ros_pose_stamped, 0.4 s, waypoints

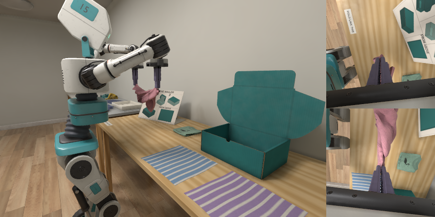R 429 -146 337, 0 0 -100, 100 2 0, 3. L 422 182 337, 0 0 -100, 100 2 0, 4. Base. Camera -98 -1043 405, 52 83 -20, 84 -54 0
right_pose: {position: {x: 0.4288, y: -0.1462, z: 0.3366}, orientation: {x: -0.699, y: -0.715, z: 0.003, w: 0.001}}
right_gripper: {position: 0.0032}
left_pose: {position: {x: 0.4217, y: 0.1821, z: 0.3369}, orientation: {x: 0.698, y: 0.716, z: 0.001, w: 0.001}}
left_gripper: {position: 0.0036}
base: {forward: 0.0000, left: 0.0000, turn_left: 0.000}

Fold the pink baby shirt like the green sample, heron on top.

right_pose: {position: {x: 0.3814, y: -0.1410, z: 0.3271}, orientation: {x: -0.699, y: -0.715, z: 0.004, w: 0.003}}
right_gripper: {position: 0.0000}
left_pose: {position: {x: 0.3736, y: 0.1867, z: 0.3273}, orientation: {x: 0.698, y: 0.716, z: -0.001, w: -0.001}}
left_gripper: {position: 0.0000}
